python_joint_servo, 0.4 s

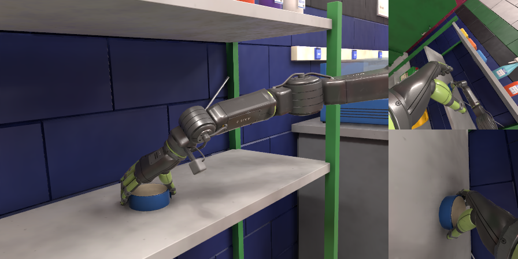R joints 84 26 -94 36 -128 57 -158, 711 -405 865, -9 -47 -88, 99 -13 -3, 96, tips 1 0 124, 21 120 115, 2 112 123, -19 104 120, -30 117 93. L joints 22 16 -4 144 49 -67 94, 404 57 1138, 16 -99 6, -99 -16 3, 96, tips 15 12 123, 21 -106 124, 4 -106 125, -13 -107 122, -28 -104 102. Torso joints 365. Camera 853 382 1151, -30 -94 -15, -95 31 -5
right.servo_j([1.466, 0.460, -1.649, 0.633, -2.226, 0.995, -2.750])
right.gripper.move(0.096)
right.move_thumb(0.001, 0.000, 0.124)
right.move_index(0.021, 0.120, 0.115)
right.move_middle(0.002, 0.112, 0.123)
right.move_ring(-0.019, 0.104, 0.120)
right.move_little(-0.030, 0.117, 0.093)
left.servo_j([0.386, 0.286, -0.062, 2.516, 0.847, -1.166, 1.642])
left.gripper.move(0.096)
left.move_thumb(0.015, 0.012, 0.123)
left.move_index(0.021, -0.106, 0.124)
left.move_middle(0.004, -0.106, 0.125)
left.move_ring(-0.013, -0.107, 0.122)
left.move_little(-0.028, -0.104, 0.102)
torso.move(0.365)

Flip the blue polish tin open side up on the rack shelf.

right.servo_j([1.461, 0.454, -1.645, 0.617, -2.217, 0.990, -2.761])
right.gripper.move(0.086)
right.move_thumb(-0.001, 0.019, 0.126)
right.move_index(0.021, 0.119, 0.116)
right.move_middle(0.004, 0.097, 0.125)
right.move_ring(-0.019, 0.091, 0.122)
right.move_little(-0.028, 0.117, 0.092)
left.servo_j([0.386, 0.285, -0.063, 2.514, 0.846, -1.165, 1.641])
